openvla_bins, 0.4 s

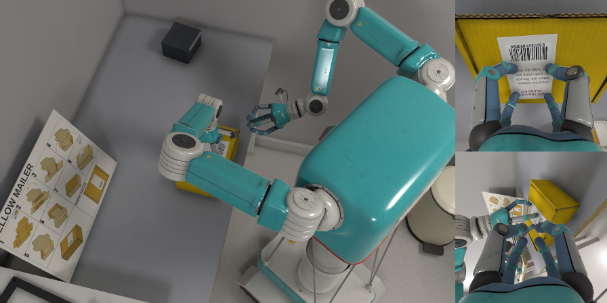R 77 -90 1617, -92 27 29, 33 92 21, 22, tips 0 -17 123, 18 0 123, 0 18 123, -18 0 123. L -69 -20 1645, -5 50 86, 48 77 -42, 63, tips 0 37 123, 36 0 123, 0 -40 124, -44 0 124. Base. Camera 2283, 2 -51 -86

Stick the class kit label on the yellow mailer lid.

127 128 128 128 128 128 45 128 128 128 128 128 128 128 128 128 128 128 128 142 127 117 128 127 129 105 128 128 129 128 128 128 128 135 127 137 128 127 128 128 128
